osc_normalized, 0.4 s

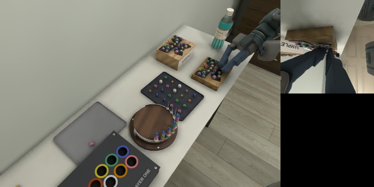R 320 -474 48, 49 71 -51, -76 63 17, 6. Base. Camera 410 145 565, 25 -58 -78, -92 -39 0

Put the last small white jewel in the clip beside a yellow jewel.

[0.001, 0.000, 0.002, 0.003, 0.002, 0.000, 0.78, 0.000, 0.000, 0.000]
